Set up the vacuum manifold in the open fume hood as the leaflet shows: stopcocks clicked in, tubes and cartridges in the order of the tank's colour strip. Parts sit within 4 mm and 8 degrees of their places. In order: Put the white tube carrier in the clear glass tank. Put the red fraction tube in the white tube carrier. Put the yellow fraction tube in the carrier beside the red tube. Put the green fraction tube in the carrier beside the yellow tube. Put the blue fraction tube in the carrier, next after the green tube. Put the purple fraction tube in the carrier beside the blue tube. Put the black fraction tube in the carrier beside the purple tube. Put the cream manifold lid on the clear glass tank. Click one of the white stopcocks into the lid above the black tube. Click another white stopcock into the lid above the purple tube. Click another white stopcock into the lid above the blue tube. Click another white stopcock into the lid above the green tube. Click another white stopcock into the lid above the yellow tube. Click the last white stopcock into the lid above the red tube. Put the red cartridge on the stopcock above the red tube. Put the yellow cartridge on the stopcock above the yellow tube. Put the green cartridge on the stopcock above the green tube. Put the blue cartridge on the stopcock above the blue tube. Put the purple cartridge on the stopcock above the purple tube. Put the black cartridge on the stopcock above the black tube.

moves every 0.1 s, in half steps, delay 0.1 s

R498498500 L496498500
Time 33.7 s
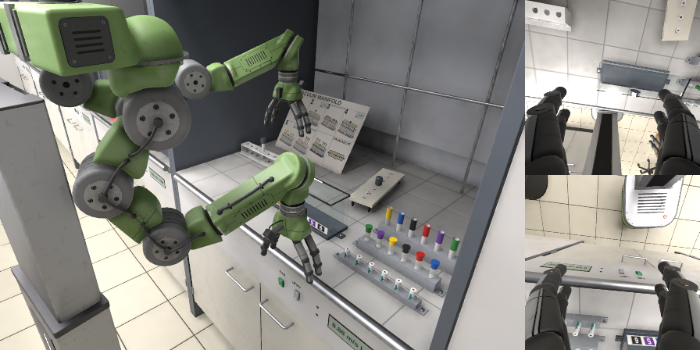C527 R515653431500600500426500568126t518426647i518574647m482574647r482426647e446617409 L518601536500600500574500432126t518574647i518426647m482426647r482574647e448556507

R498494500 L496494498
R496484500e502486500 L496484498e500486502
R496478498e500478500 L496476498e500478502
R496480498e502482500 L496478498e500480502
hold
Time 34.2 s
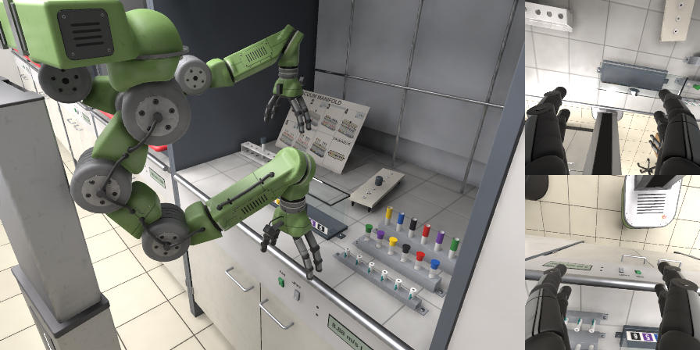C527 R515650431500600500426500568126t518426647i518574647m482574647r482426647e446614409 L518598536500600500574500432126t518574647i518426647m482426647r482574647e448553507

R498498500
L496500500
hold
hold
R511494511502504498500t500504500i500496500m500496500r500504500 L486498503500486500500t500495500i500505500m500505500r500495500
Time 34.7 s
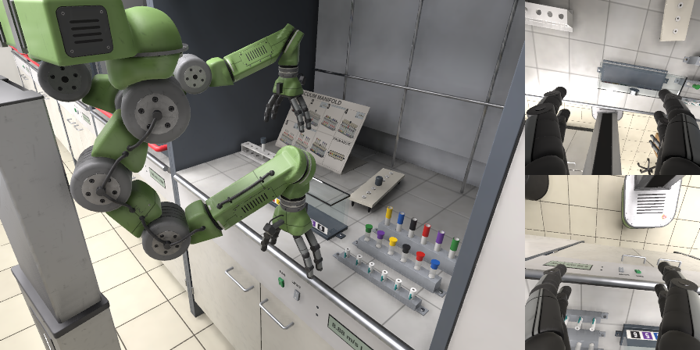C527 R515650431500600500426500568126t518426647i518574647m482574647r482426647e446614409 L518598536500600500574500432126t518574647i518426647m482426647r482574647e448552507

R526490524502506498500t500510500i500490500m500490500r500510500e533494511 L477498508498470500500t500490500i500510500m500510500r500490500
R546484540504510496500t500511500i500489500m500489500r500511500 L467500513498452500500t500488500i500512500m500512500r500488500
R559478551505514493500t500510500i500489500m500489500r500511500 L457502518498438502500t500490500i500511500m500511500r500489500
R565470556507516491500t500507500i500489500m500489500r500511500 L454504522496432502500t500493500i500511500m500511500r500489500
R567462558509516489500t500505500i500489500m500489500r500511500 L454502524496428500500t500495500i500511500m500511500r500489500
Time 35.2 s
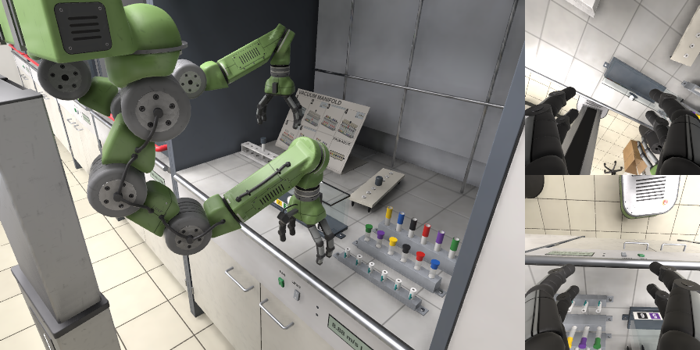C527 R527646440503600503433500574104t518440647i518560647m482560647r482440647e456613412 L510598539500600499594500467103t518559647i518441647m482441647r482559647e444556508

R565454554509516487500t500505500i500489500m500489500r500511500 L452502524494428501500t500495500i500511500m500511500r500489500
R561444551511514485500t500506500i500489500m500489500r500511500 L450502525494428501500t500494500i500511500m500511500r500489500e467514513
R557436549513514485500t500508500i500489500m500489500r500511500 L448500527496426498500t500493500i500511500m500511500r500489500e463512511
R552430545513512483500t500508500i500489500m500489500r500511500e534494517 L448502529496428496500t500492500i500512500m500512500r500488500e463516511
R548424542512512481500t500509500i500489500m500489500r500511500 L450504529495428494500t500491500i500512500m500512500r500488500e461516512
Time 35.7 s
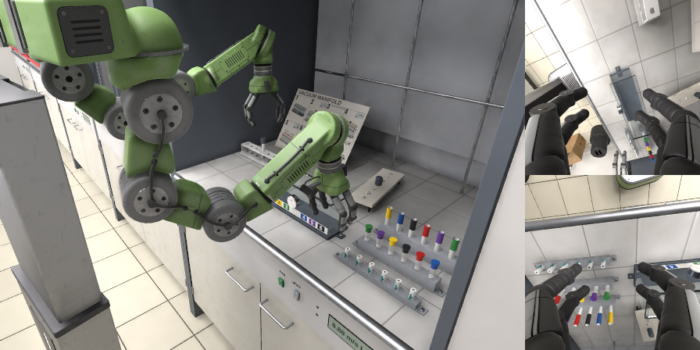C527 R545633455516598510444500583076t518450647i518542647m482542647r482458647e474611421 L498599546504600495594498535076t518550647i518458647m482458647r482542647e434562511

R544420538514512481500t500509500i500488500m500488500r500512500e526486516 L449506531493428495500t500491500i500512500m500512500r500488500e459514508
R539422535514510481500t500509500i500488500m500488500r500512500 L447506533493428495500t500491500i500511500m500511500r500489500e459516508
R535426533510508481500t500510500i500487500m500487500r500513500 L447506533495428492500t500489500i500506500m500506500r500494500
R526442526509508483500t500512499i500493499m500493499r500507499e519490514 L447510533495428490500t500488500i500504500m500504500r500496500e456528502
R518460516507506487500t500512499i500494499m500494499r500506499e507494507 L445510533495428490500t500497499i500505499m500505499r500495499e453520496
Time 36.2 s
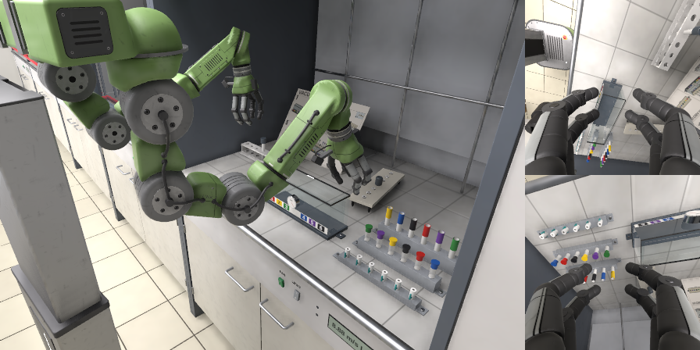C527 R558613465534592518452500588043t518465647i518525647m482525647r482475647e483605427 L485601555515599497549495587046t518534647i518473647m482473647r482527647e422569512

R507478507t500512500i500496500m500496500r500504500e498480500 L443510531495428488500t500490497i500517495m500517495r500483495e455534496
Rt500502500i500494499m500494499r500506499e494482499 L443510531497430488500t500496500i500499500m500499500r500501500e460546498
Rt500510497i500481494m500481494r500519494 L441512531497430486500t500492499i500506498m500506498r500494498
R498500498t500504500i500499500m500499500r500501500 L441516531497428486500t500500501i500492502m500492502r500508502
Rt500507498i500494498m500494498r500506498 L441516531499428484500
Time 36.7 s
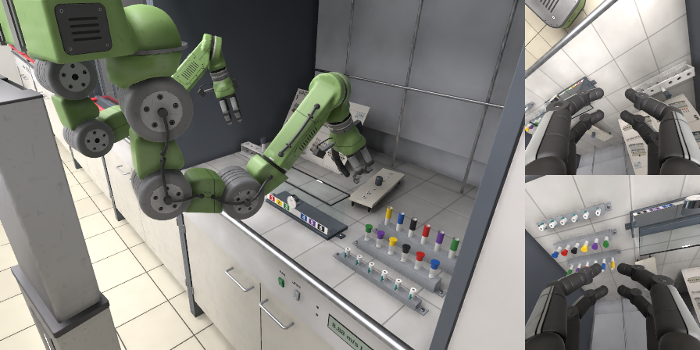C527 R560609467538591519454500589015t518480645i518511644m482511644r482489644e483601427 L470604565526596507483497598027t518524646i518481645m482481645r482519645e409580511

Rt500499502i500509503m500509503r500491503 L443516531501430484500
L442516527505432488500
L444516523507438489500
L457512516507452491500i500499500m500499500r500501500
L471506511506466495500
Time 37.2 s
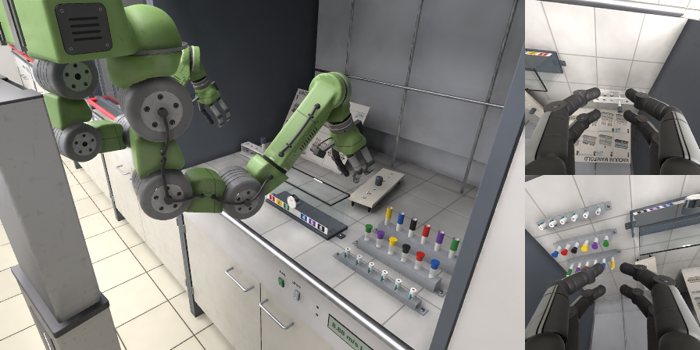C527 R560609467538591519454500589022t518480647i518519647m482519647r482481647e484601427 L456608574529592528428501570035t518525646i518475646m482475646r482525646e400595506

L484502505504482500500
hold
L498500498500500500500
hold
hold
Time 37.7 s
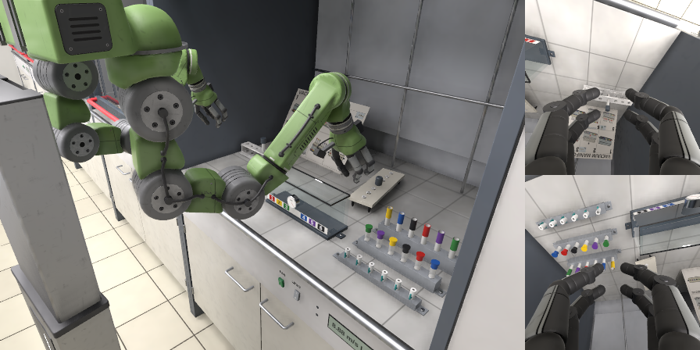C527 R560609467538591519454500589023t518480647i518519647m482519647r482481647e484601428 L453609575526591533421500561036t518525646i518474647m482474647r482526647e398598505

hold
hold
R496498496 L498498498
hold
hold
R498496498 L496498498
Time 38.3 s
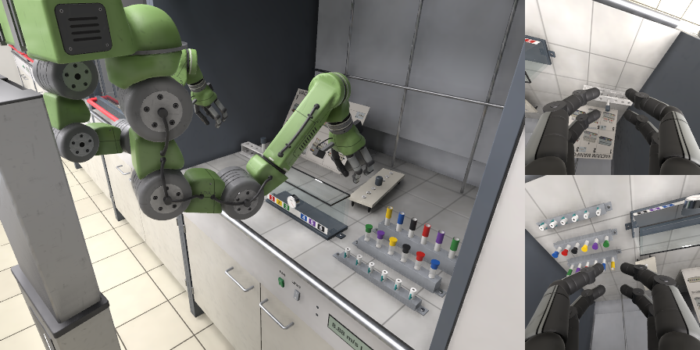C527 R559609467538591519454500589023t518480647i518519647m482519647r482481647e483602427 L453609575526591533421500561036t518525646i518474647m482474647r482526647e398598504

hold
hold
B503500495
B513499481
B525498463
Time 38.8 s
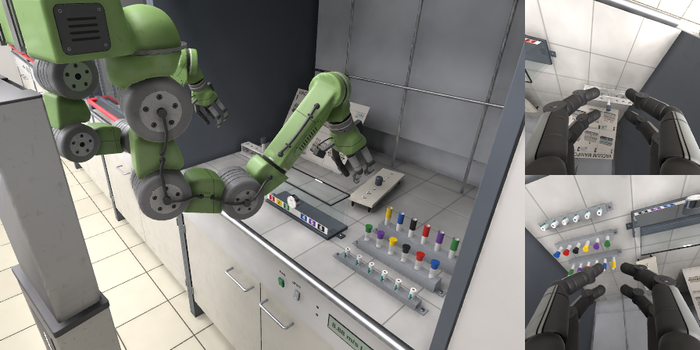C527 R560608465538590519455500589023t518480647i518519647m482519647r482481647e484601427 L454609574527590533422501562036t518525646i518474647m482474647r482526647e399598505

B534498451
B536498449
B531498457
B519499472
hold
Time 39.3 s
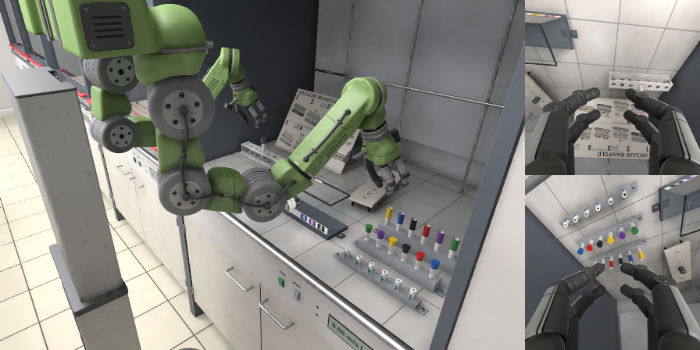C527 R579610451540591512470500596023t518480647i518519647m482519647r482481647e495601425 L493610576531591528433500574036t518525646i518474647m482474647r482526647e424598515

hold
hold
hold
hold
hold
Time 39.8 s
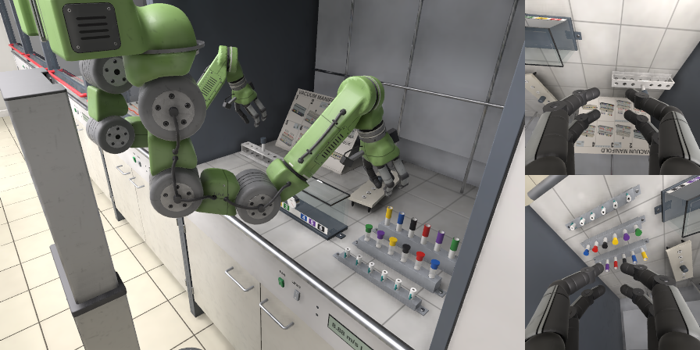C527 R575607447541590512471500596023t518480647i518519647m482519647r482481647e495601423 L490608573532590528434501575036t518525646i518474647m482474647r482526647e425598515

hold
hold
hold
hold
R494496499 L495502514502496498500
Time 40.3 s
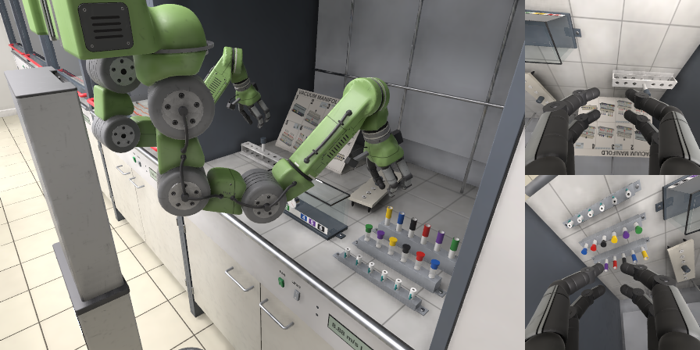C527 R578609448541591512471500596023t518480647i518519647m482519647r482481647e495601424 L493609574532591528434500575036t518525646i518474647m482474647r482526647e426598515

L504514540504494496500
L510522563507490493500
L509526581509486491500
L506528588511484489500
L502528588513484487500
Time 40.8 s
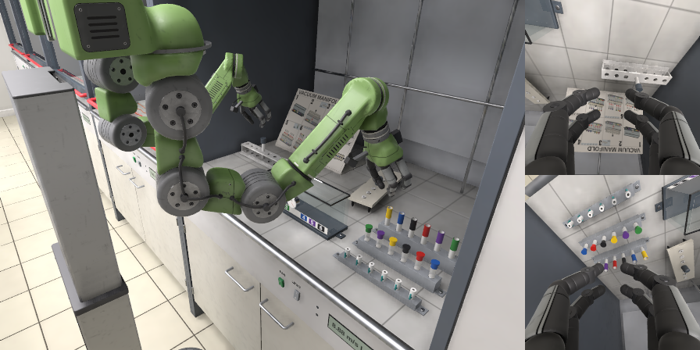C527 R578609449541591512471500596023t518480647i518519647m482519647r482481647e496601424 L494614590534587535427500569036t518525646i518474647m482474647r482526647e428601520

L500526588515482489500
L502526590515482489500
L506528592515484489500
L508532590515484491500
L505540580513484491500
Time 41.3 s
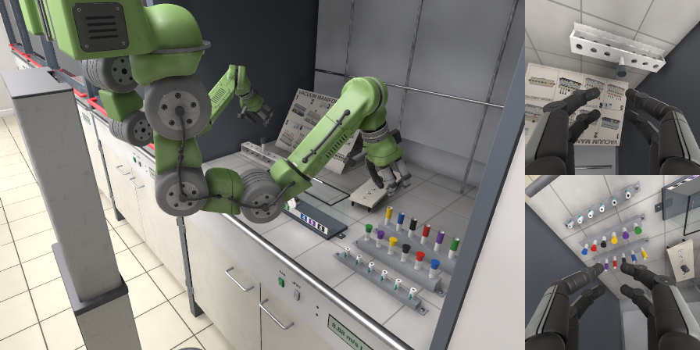C527 R577608449541590512471500596023t518480647i518519647m482519647r482481647e495601424 L496622615535579550417500556036t518525646i518474647m482474647r482526647e430604528

L504546566511488493500
L501544538510492495500
L497536512
L496520498
R498498496
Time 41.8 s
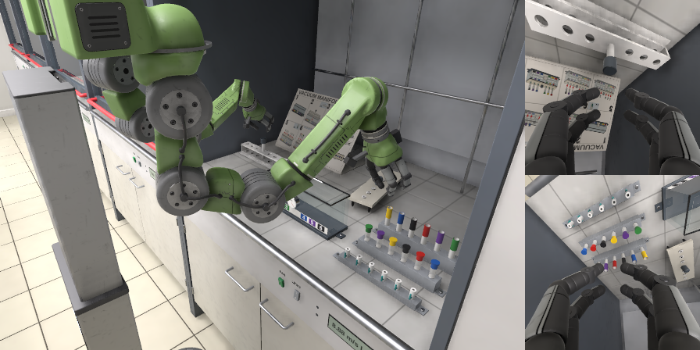C527 R578609449541591512471500596023t518480647i518519647m482519647r482481647e495601424 L497633628533574558413500550036t518525646i518474647m482474647r482526647e431606532

hold
hold
L500500500
hold
L500506498
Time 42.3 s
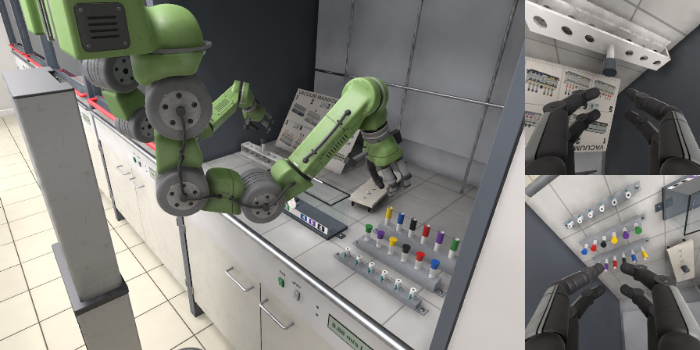C527 R578609449541591512471500596023t518480647i518519647m482519647r482481647e495601424 L498633628534574558413500550036t518525646i518474647m482474647r482526647e430606532

L502520498
L506532497
L508536499
L506534499
L502530498
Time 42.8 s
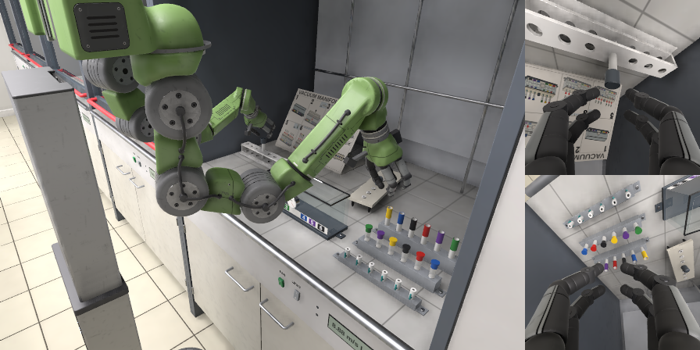C527 R577608449541590512471500596023t518480647i518519647m482519647r482481647e495601424 L499641628533574558413500550036t518525646i518474647m482474647r482526647e431607531

L498520498
hold
hold
Lt500498500i500503500m500503500r500497500
Lt500492500i500508500m500508500r500492500
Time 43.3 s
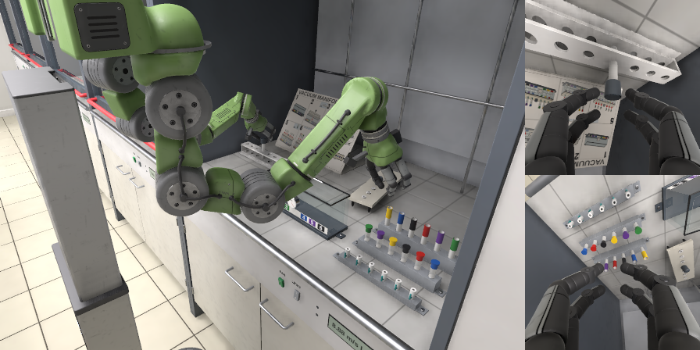C527 R577608449541590512471500596023t518480647i518519647m482519647r482481647e495601424 L499645628534574559413500550035t518525646i518474647m482474647r482526647e431609531

Lt500489500i500512500m500512500r500488500
Lt500489500i500512500m500512500r500488500
Lt500498499i500505498m500505498r500495498
Lt500489494i500518491m500515492r500485492
Lt500479489i500531483m500525485r500475485
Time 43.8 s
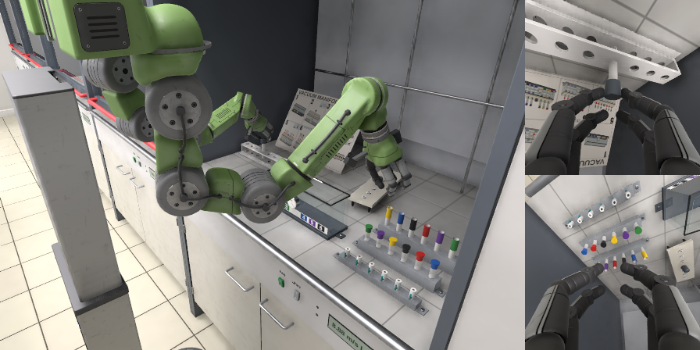C527 R577608449541591512471500596023t518480647i518519647m482519647r482481647e495601424 L499644628534574558413500550020t518518647i518482647m482487645r482513645e431609531

Lt500475487i500535480m500527484r500473484
Lt500473487i500536480m500523487r500477487
hold
Lt500474487
Lm500523486r500477486
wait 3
L500496498
hold
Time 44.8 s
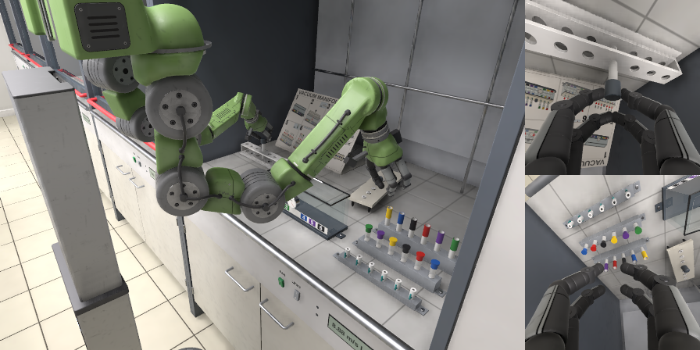C527 R578609449541591512471500596023t518480647i518519647m482519647r482481647e495601424 L499645628534574558413500550017t518516646i518483646m482495642r482505642e430609531

hold
hold
L498492498
L498486498
L498478498
L500468496
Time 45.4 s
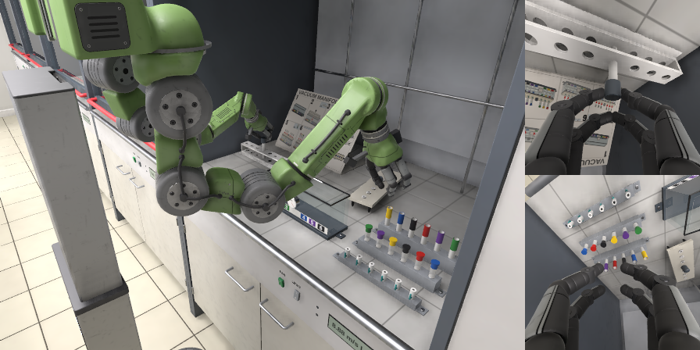C527 R578609449541591512471500596023t518480647i518519647m482519647r482481647e495601424 L500644628534574558413500550017t518516646i518483646m482495642r482505642e431608531

L499450490
L503438484
L509434465
L513432447
L518434430
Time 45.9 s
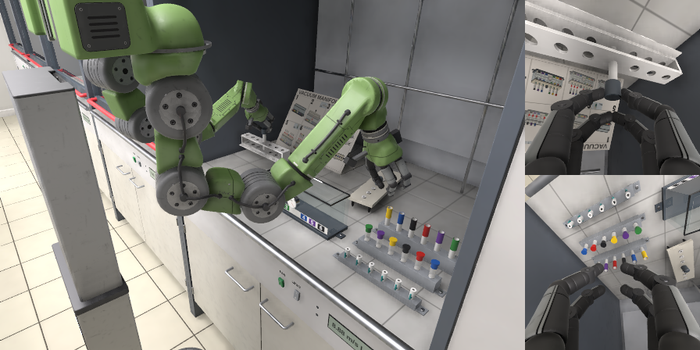C527 R578608449541591512471500596023t518480647i518519647m482519647r482481647e495601424 L501631624534574559413500550017t518516646i518483646m482495642r482505642e432606530

L523438422498500500500
L525440415
L524442413
L522446412
L518452408
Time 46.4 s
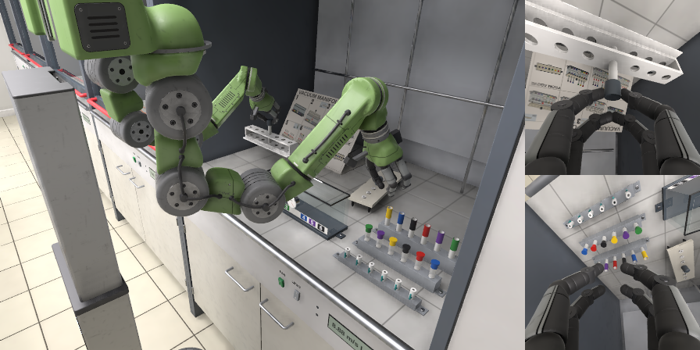C527 R578609449541591512471500596023t518480647i518519647m482519647r482481647e495601424 L507614603534574558413501550017t518516646i518483646m482495642r482505642e434605522

L515462402
L515470400
Re502502502 L513478398e498494456
L509486395
L507494395
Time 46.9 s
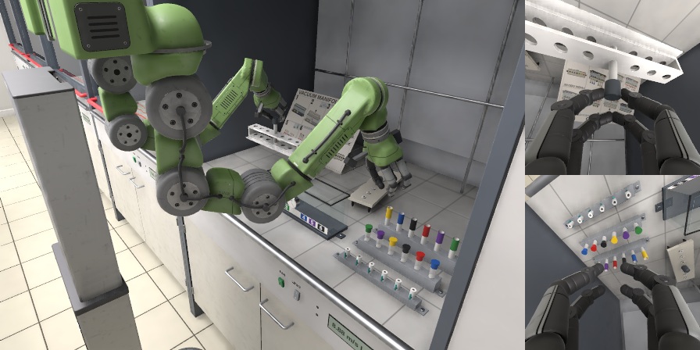C527 R578608449541590512471500596023t518480647i518519647m482519647r482481647e496601424 L511605577534574558413501550017t519516646i518483646m482495642r482505642e435604511

L505498395
L503500395
L503502395
L504502393
L504502393
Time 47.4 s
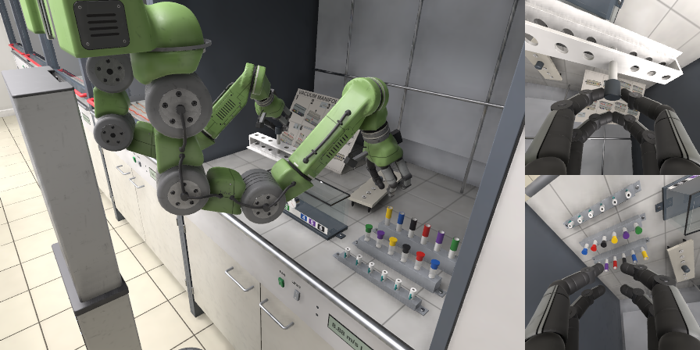C527 R578609448541591512471500596023t518480647i518519647m482519647r482481647e496601424 L513604548534574558413501550017t519516646i518483646m482495642r482505642e432605499

L503502395
L503502397500502502500
L501502403
L502500409
L501500420498500500500
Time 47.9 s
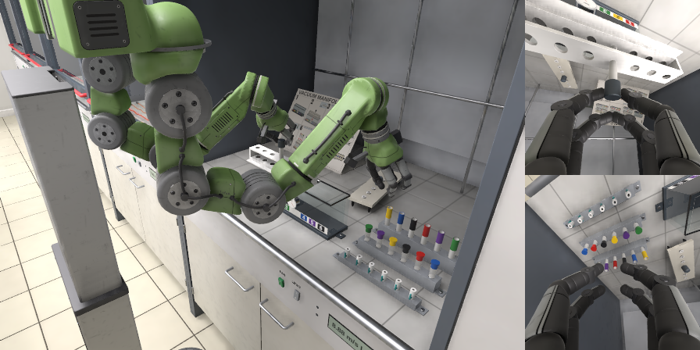C527 R578609448541591512471500596023t518480647i518519647m482519647r482481647e496601424 L514605520534574559414500551017t519516646i518483646m482495642r482505642e431604489

L500500432
L499500450
L499500466
L498498480
L497498490
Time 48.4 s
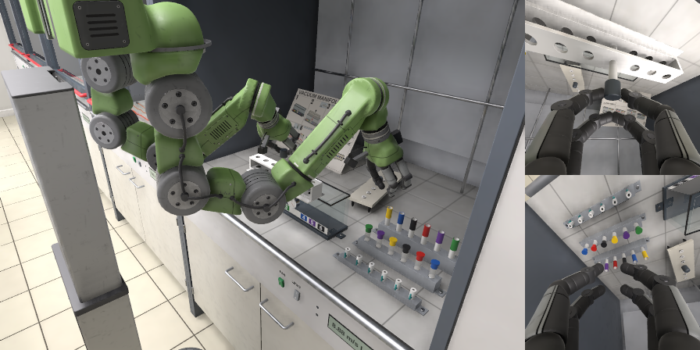C527 R578609448541591512471500596023t518480647i518519647m482519647r482481647e496601424 L515605503534574558414500550017t519516646i518483646m482495642r482505642e432602483

hold
hold
hold
hold
hold
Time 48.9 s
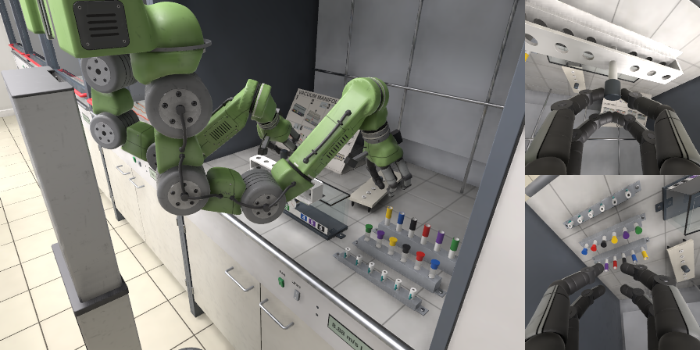C527 R578609448541591512471500596023t518480647i518519647m482519647r482481647e496601424 L515605502534574558414500551017t519516646i518483646m482495642r482505642e432602483

L494498501
hold
hold
hold
L498498504
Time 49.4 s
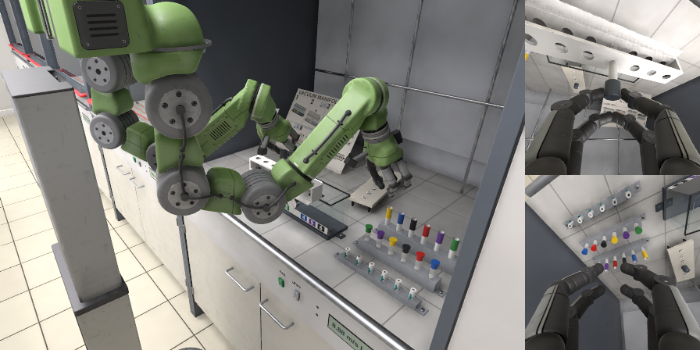C527 R578609448541591512471500596023t518480647i518519647m482519647r482481647e496601424 L515606502534574558414500551017t519516646i518483646m482495642r482505642e432602483

L503498506
L509496511498500498500
L516496519496502496500
L525494528496502496500
Re502502500 L533492537496502496500e523492514
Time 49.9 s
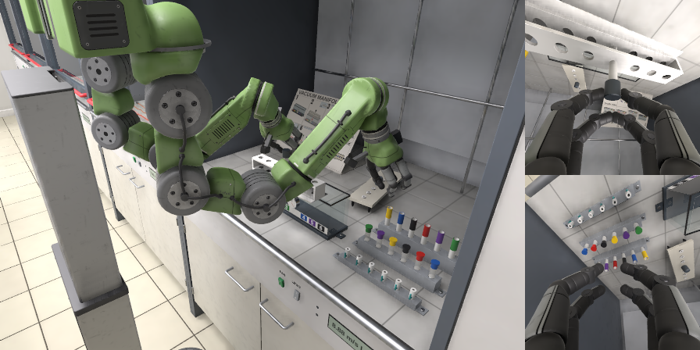C527 R578609448541591512471500596023t518480647i518519647m482519647r482481647e496601424 L518605505535575557414502551017t519516646i518483646m482495642r482505642e434602484

L540492543493502495500
L542492546493502493500
L542492546493502493500
L538496541493502495500
L524508526
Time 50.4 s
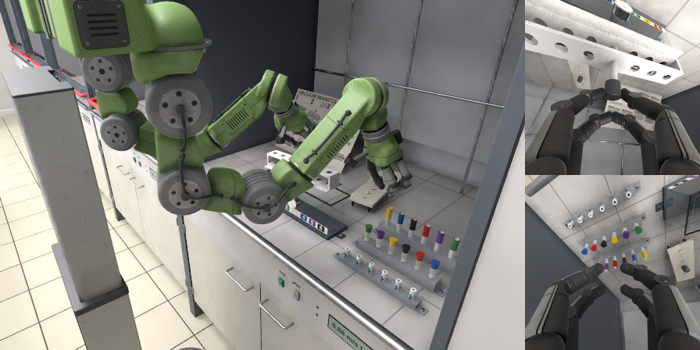C527 R578609448541591512471500596023t518480647i518519647m482519647r482481647e496602424 L530604516539576552415508552017t519516646i518483646m482495642r482505642e442601489

L509522513
L500528504
L496526500
L492522503
L490522505504500502500
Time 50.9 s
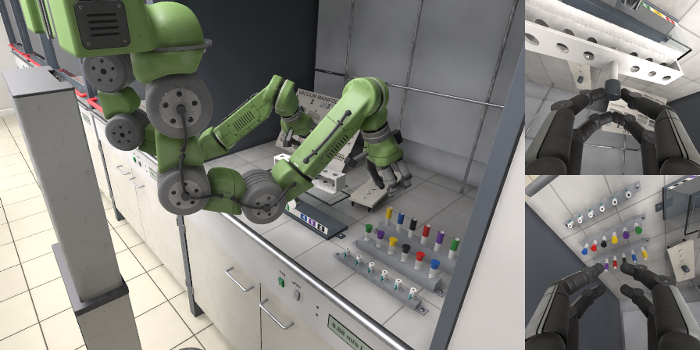C527 R578609448541591512471500596023t518480647i518519647m482519647r482481647e496602424 L534610520540576551415510552017t519516646i518483646m482495642r482505642e443603490

L496516502508500503500
L500512496509500505500
L501508492509500507500
L501508492511500507500
L501506494509500505500
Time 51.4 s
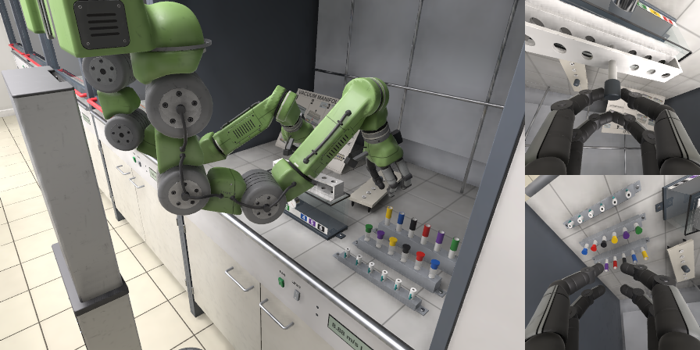C527 R578609448541591512471500596023t518480647i518519647m482519647r482481647e496602424 L534615520537575556415503552017t519516646i518483646m482495642r482505642e442605489

L502504496507500505500
L500502498
L498500498502500502500
L496498498
hold
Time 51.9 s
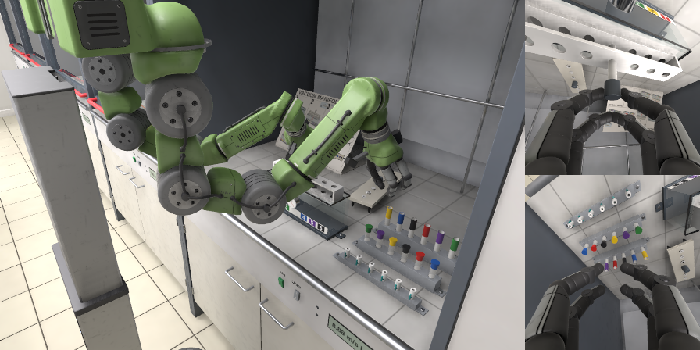C527 R578609448541591512471500596023t518480647i518519647m482519647r482481647e496602424 L535617519534573560415497552017t519516646i518483646m482495642r482505642e444604488

hold
hold
L496506500498500498500
L496516500494500497500
L494526501494500497500
L496534502496500496500
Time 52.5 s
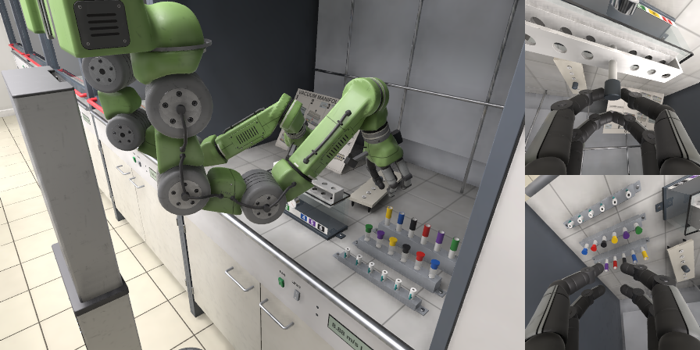C527 R578609448541591512471500596023t518480647i518519647m482519647r482481647e496602424 L535619518535574558415499552017t519516646i518483646m482495642r482505642e443605488

L496546500
L496556500i501537479
L496558498
L498554498
L498542500
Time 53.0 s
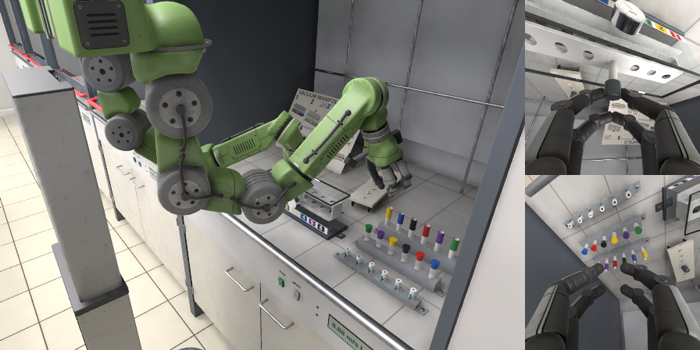C527 R578609448541591512471500596023t518480647i518519647m482519647r482481647e496602424 L535633519536574557415501552017t519516646i518483646m482495642r482505642e439611489

L496528500
L496520500
L496516500
L496508500
hold
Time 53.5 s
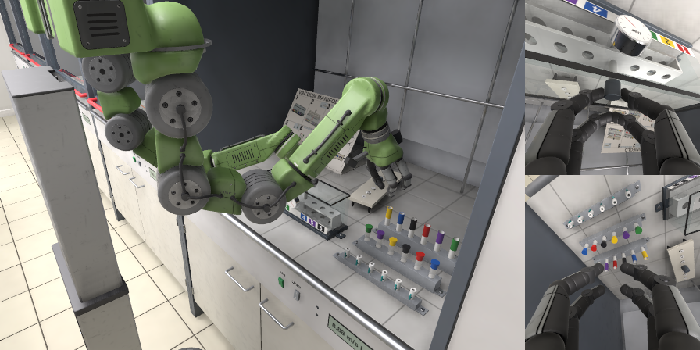C527 R578609448541591512471500596023t518480647i518519647m482519647r482481647e496602424 L535642519536574557415501552017t519516646i518483646m482495642r482505642e437613489

hold
R515508507498502502500 L498500500t500481491i501529486m500518490r500482490
R535520515498504504500 Lt500493497i500511496m500506497r500494497
R558534523499506508500 Lt500501500i500499500m500499500r500501500
R575544527497508510500 Lt500501500
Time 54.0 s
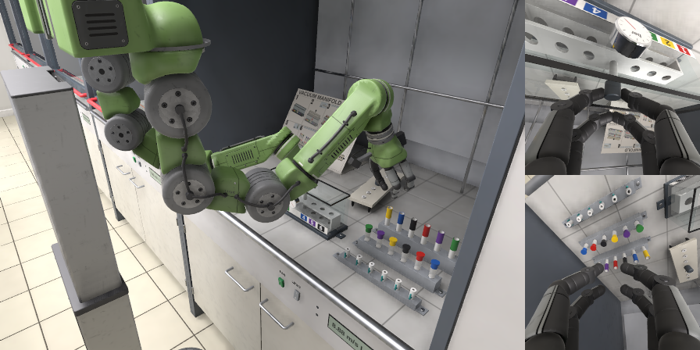C527 R582611450539591511473500596023t518480647i518519647m482519647r482481647e499601425 L535642518536574557415501552018t518516646i518483646m482495642r482505642e437613489

R583548531497508510500 Lt500501500i500499500m500499500r500501500
R585550530497508508500 L496496500t500502500i500498500m500498500r500502500
R585550530499510508500 L496478500t500503500i500496500m500497500r500503500
R583550531499510508500 L496458500i500497500
R573558526499508506500 L496440500i500499500m500492502r500508502
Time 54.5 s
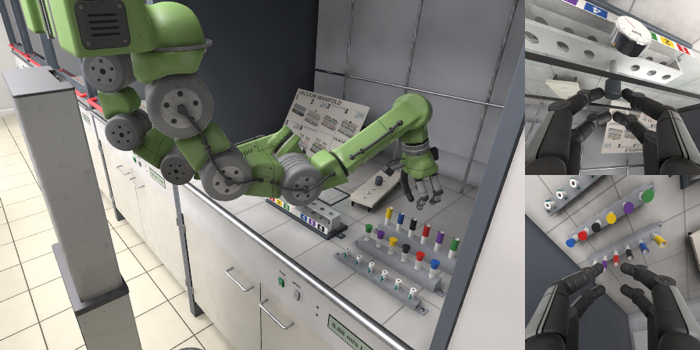C527 R604625458528596505480500598023t518480647i518519647m482519647r482481647e518594432 L535640519536574557415501552025t518520646i518479646m482491642r482509642e437613489

R558564521500506504500 L492426501m500490503r500510503
R531556513500504502500 L481422514i500499500m500490503r500510503
R509542505 L466428529498498500500t500501500m500493502r500507502
R498522500 L448446549496496502500
L434460564494496505500m500498501r500502501
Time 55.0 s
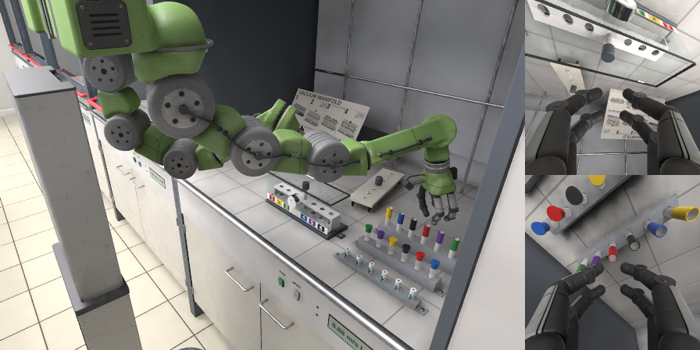C527 R618641462522597503485501599023t518480647i518519647m482519647r482481647e530583436 L532622521536575556415502552028t518522646i518478646m482480645r482520645e439608490

L426470571495496507500t500500501
R496498500 L426474573495496507500
L426478575494494505500
L426480575494494505500
L426484573495496507500
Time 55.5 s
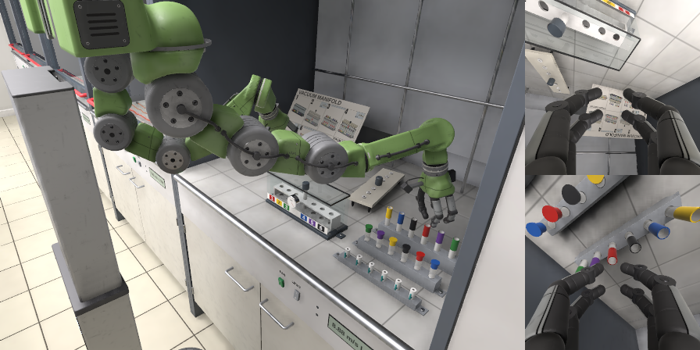C527 R618642462524597503485500599023t518480647i518519647m482519647r482481647e529584436 L513613540532579553413502550029t518522647i518477646m482478646r482522646e431608497

L424488573495496507500
L422492575494494505500
L422494575494496505500
L422496575494496505500
L424494575494494505500
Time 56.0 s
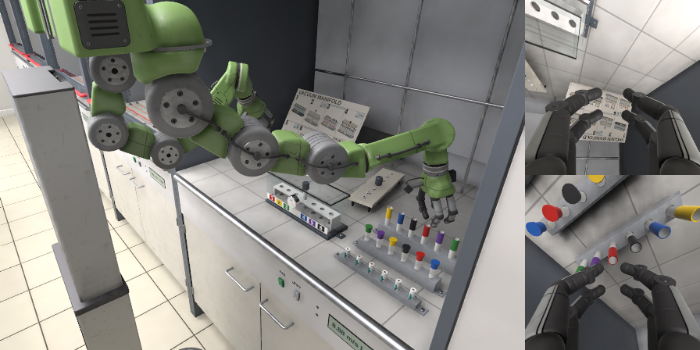C527 R618642462524597503485500599023t518480647i518519647m482519647r482481647e529584436 L494610560527583549412501547029t518522647i518477646m482478646r482522646e423608503

L424496573494494505500
L426496573494496503500
L426496573494496503500
L424494573494496505500
L424496573494496505500
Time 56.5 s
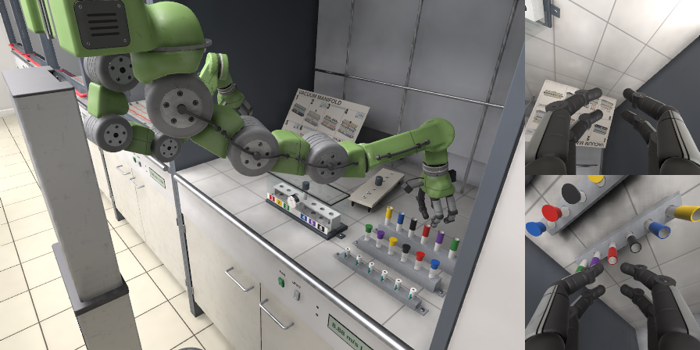C527 R618642462524597503485500599023t518480647i518519647m482519647r482481647e529584436 L474610581523587545410501544029t518522647i518477646m482478646r482522646e418606511

L426496573494496503500
L428496571494496503500
L432494564494496505500
L446496549
L463496533498498502500
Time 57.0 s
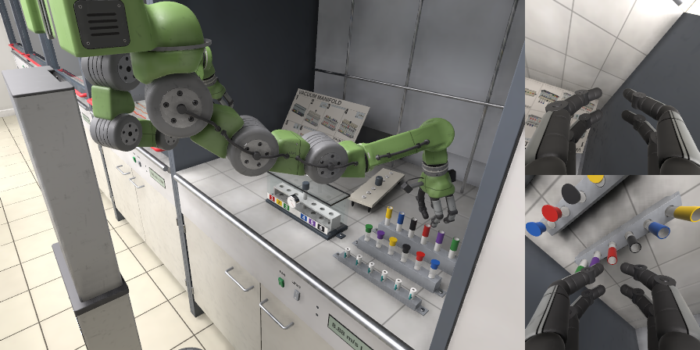C527 R618642462524597503485500599023t518480647i518519647m482519647r482481647e529584436 L454609601519590539409501541029t518522647i518477646m482478646r482522646e415601522

L481498516
L494498503
L498498498
hold
hold
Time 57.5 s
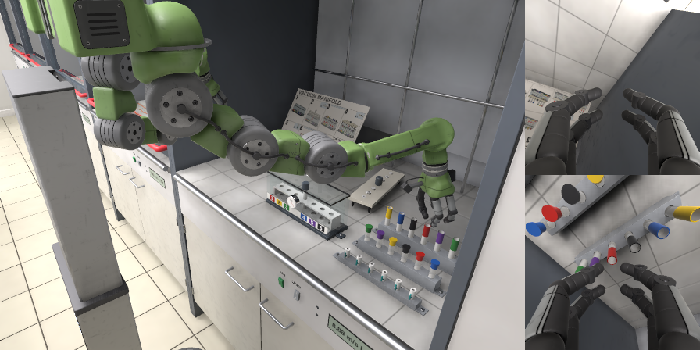C527 R618642462524597503485500599023t518480647i518519647m482519647r482481647e529584436 L450608606518591539408501540029t518522647i518477646m482478646r482522646e414600526

hold
L498500498
L500500496
hold
hold
hold
